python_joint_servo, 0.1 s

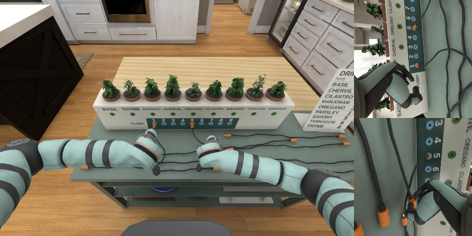R joints 41 35 -66 102 33 -113 83, 467 -185 807, 13 -62 -78, 98 22 -1, 2, tips 15 29 90, 15 51 92, 6 36 54. L joints 55 40 -75 120 49 -124 89, 444 133 897, 29 57 -77, -89 45 0, 8, tips 14 -25 90, 15 -54 91, 5 -37 62. Torso joints 286. Base. Head 0 45. Camera 117 0 1411, 65 0 -76, 0 -100 0
right.servo_j([0.712, 0.606, -1.157, 1.778, 0.568, -1.966, 1.443])
right.gripper.move(0.002)
right.move_thumb(0.015, 0.029, 0.090)
right.move_index(0.015, 0.051, 0.092)
right.move_middle(0.006, 0.036, 0.054)
left.servo_j([0.968, 0.691, -1.310, 2.096, 0.861, -2.161, 1.548])
left.gripper.move(0.008)
left.move_thumb(0.014, -0.025, 0.090)
left.move_index(0.015, -0.054, 0.091)
left.move_middle(0.005, -0.037, 0.062)
torso.move(0.286)
base.move(0.000, 0.000, 0.000)
head.move(0.000, 0.778)

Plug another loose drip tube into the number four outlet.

right.servo_j([0.756, 0.705, -1.199, 1.871, 0.563, -1.811, 1.318])
right.gripper.move(0.000)
right.move_thumb(0.017, 0.045, 0.080)
right.move_index(0.019, 0.034, 0.080)
right.move_middle(0.006, 0.037, 0.053)
left.servo_j([0.968, 0.691, -1.310, 2.095, 0.861, -2.160, 1.547])
left.move_index(0.015, -0.053, 0.091)
